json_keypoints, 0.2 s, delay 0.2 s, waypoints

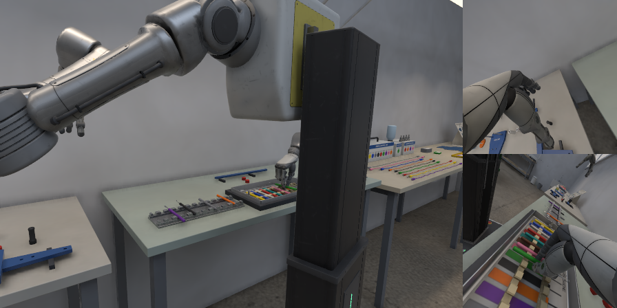R 265 -454 888, -2 9 -100, 24 97 8, 0, tips 17 39 135, 18 61 136, 7 47 72, -11 45 64. L 501 336 1175, 0 0 -100, -100 0 0, 104, tips 9 10 133, 25 -112 135, 6 -113 135, -11 -113 131. Base. Camera -341 658 1261, 63 -75 -18, -77 -64 2
{"right": {"points": [267.1, -464.5, 1007.2, 262.1, -463.8, 886.9, 266.9, -444.4, 888.5], "thumb": [16.5, 38.7, 134.7], "index": [17.5, 60.6, 135.9], "middle": [6.8, 47.2, 71.9], "ring": [-10.6, 44.5, 64.0]}, "left": {"points": [501.1, 335.6, 1294.6, 439.0, 335.5, 1174.8, 562.7, 335.5, 1174.5], "thumb": [8.8, 9.9, 133.1], "index": [24.9, -112.5, 134.8], "middle": [6.5, -112.6, 135.3], "ring": [-11.4, -113.3, 131.3]}, "base": [0.0, 0.0, 0.000]}

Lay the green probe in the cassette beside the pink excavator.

{"right": {"points": [262.4, -461.9, 1002.6, 262.0, -462.0, 882.2, 267.6, -442.9, 883.8], "thumb": [18.5, 45.7, 132.7], "index": [18.5, 55.6, 134.9], "middle": [6.7, 47.1, 71.6], "ring": [-10.6, 44.6, 64.0]}, "left": {"points": [500.6, 336.0, 1294.7, 438.6, 335.9, 1174.8, 562.3, 335.8, 1174.6]}, "base": [0.1, 0.3, 0.000]}
